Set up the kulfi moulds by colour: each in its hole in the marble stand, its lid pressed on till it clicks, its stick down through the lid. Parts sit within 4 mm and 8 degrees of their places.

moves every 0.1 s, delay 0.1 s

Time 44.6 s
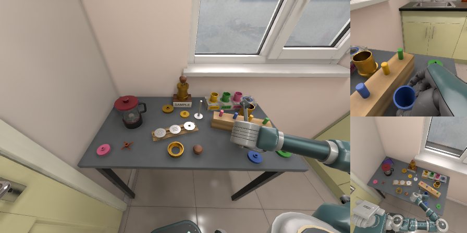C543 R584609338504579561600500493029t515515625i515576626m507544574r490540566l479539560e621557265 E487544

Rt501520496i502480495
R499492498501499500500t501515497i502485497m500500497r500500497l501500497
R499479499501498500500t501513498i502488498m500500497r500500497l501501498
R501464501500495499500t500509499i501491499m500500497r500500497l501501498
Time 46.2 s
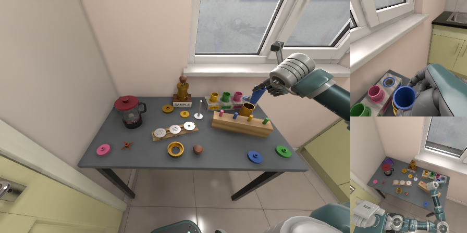C544 R605572376486580559598501522028t515516625i515575626m507544571r490541563l479539557e620555269 E487544

R526514547r500500501
R525518546m500500501l500500501
R524522545
R523527543
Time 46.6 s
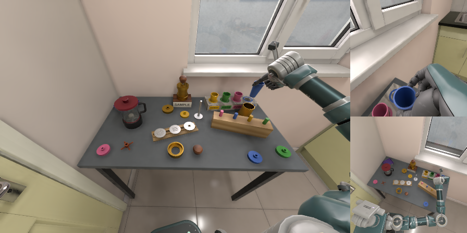C544 R616578395486579559597501523028t515516625i515575626m507544572r490541564l479539558e614557282 E487544

R521531540501500500500e482499531
R516533531e484497525
R511528520501500500500e487502517
R505523509500499499500
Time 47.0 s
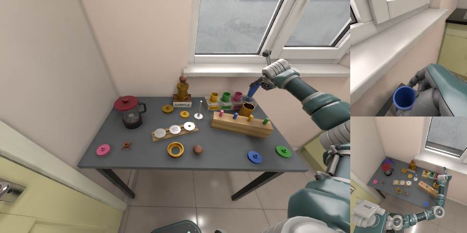C544 R625592410485579559597501524028t515516625i515575626m507544572r490541564l479539558e608558291 E487544

hold
hold
hold
hold
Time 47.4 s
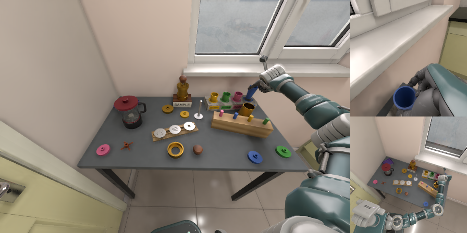C544 R625595411485579559597500524028t515516625i515575626m507544572r490541564l479539558e608559292 E487544

hold
hold
R499507499
R499514499
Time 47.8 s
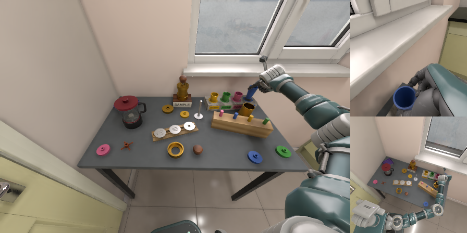C544 R625596412485579559597500524028t515516625i515575626m507544572r490541564l479539558e608559292 E487544

R500520499500501500500
R499520498
R499519498
R499515499
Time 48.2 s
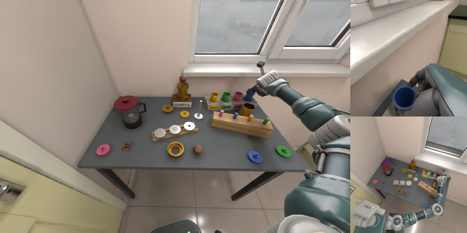C544 R625603411486579559597500524028t515516625i515575626m507544572r490541564l479539558e607561292 E487544

R499509499
hold
hold
hold
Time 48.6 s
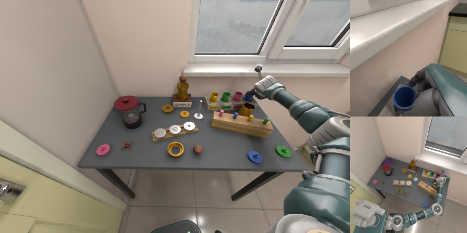C544 R625607412486579559597500523028t515516625i515574626m507544572r490541564l479539558e607562293 E487544

hold
Rt500501500i500499500
R499501499t499500500i499500500
Rt500499500i500501500
Rt500498500i500502500
Rt500497500i500503500
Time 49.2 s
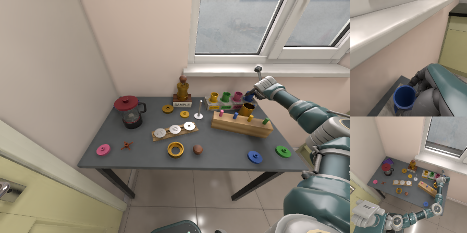C544 R625607412486579559597500524029t515515625i515575626m507544572r490541564l479539558e607562293 E487544

R499498498t500496500i500506500
Rm500500501r500500501l500500501
Rt500502500i500501500
R500491496t500497500i500504500m500500502
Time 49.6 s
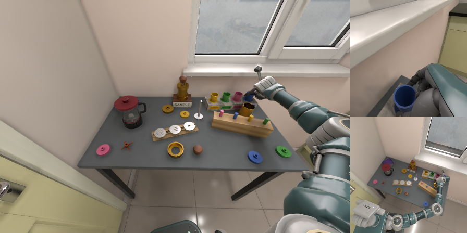C544 R625607411486579559597500524035t515512625i515581626m507544573r490541565l478539559e607562293 E487544

R500479493t500493500i500508500r500499501
R492471485501499500500
R478471476501498500500
R465478469500497500500
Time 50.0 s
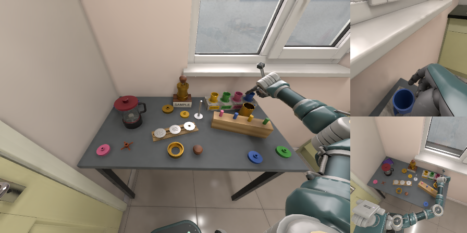C544 R623599408485579560597500524044t515506625i515588626m507544574r490540566l478539559e611559287 E487544

R458484467500497500500
R454490467500497500500
R452493468500497500500
R451495469500497501500
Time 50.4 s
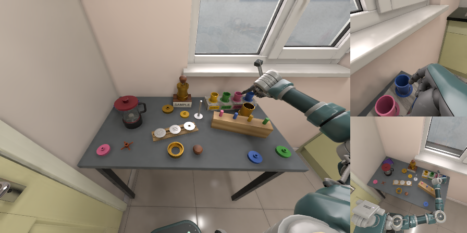C544 R607594395483579559596500528046t515505625i515589626m507544574r490540566l478539559e616558279 E487544

R451496470
R450498470499498500500
R449499471499497500500
R448501473500497500500
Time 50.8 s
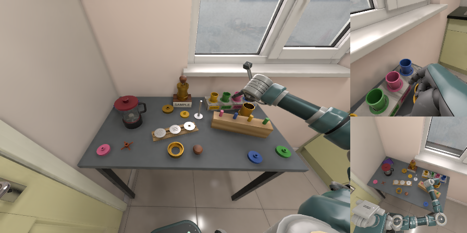C544 R587592384481579559595500531046t515505625i515589626m507544574r490540566l478539559e617558278 E487544

R448502474500497500500e495499511
R448504476
R448505477500498501500
R447508480500497501500
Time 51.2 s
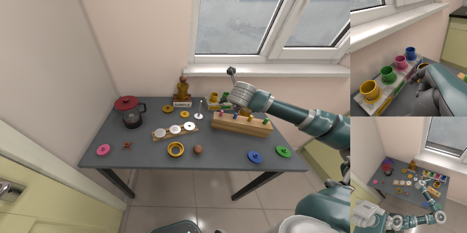C543 R566593374479579558594500534046t515505625i515589626m507544574r490540566l478539559e614559284 E487544

R446510483500497500500
R446513487
R447517490500498500500
R449521497500497500500
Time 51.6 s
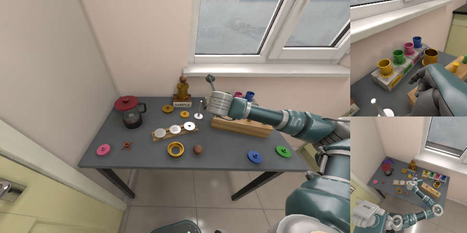C544 R542599368477578558593500537046t515505625i515589626m507544574r490540566l478539559e604563297 E487544

R451525504
R457530513500498500500e467513528
R463532521500498500500e469513523
R474529524
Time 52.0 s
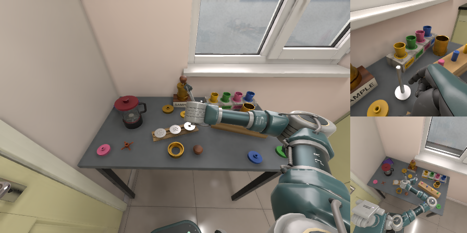C544 R525611373475578557592500540046t515505625i515589626m507544574r490540566l478539559e591569309 E487544

R483524521500499501500
R492515514
R497506506
hold
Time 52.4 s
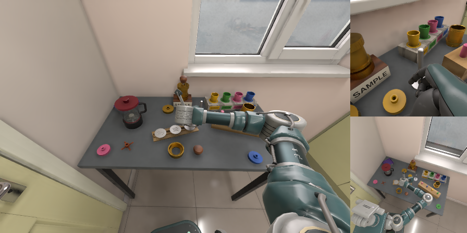C544 R520618379474578557591501541046t515505625i515589626m507544574r490540566l478539559e585572311 E487544

hold
hold
R498505504500500499500
R496511508
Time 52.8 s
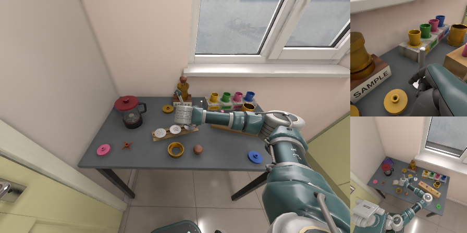C544 R520619380475579557591500541046t515505625i515589626m507544574r490540566l478539559e585572312 E487544

R494515511
R494515512t500501500
R495514511t500504500i500495500
R495512508i500492500
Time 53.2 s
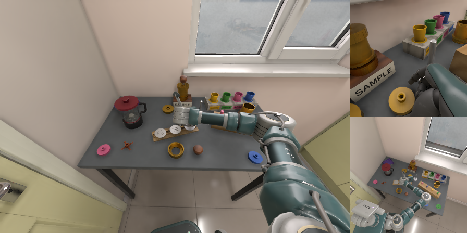C544 R518625385475579556591500541043t515507625i515586626m507544574r490540566l478539559e581575313 E487544

R497507504
Rt500503500i500498500
Rt500503500i500498500
hold
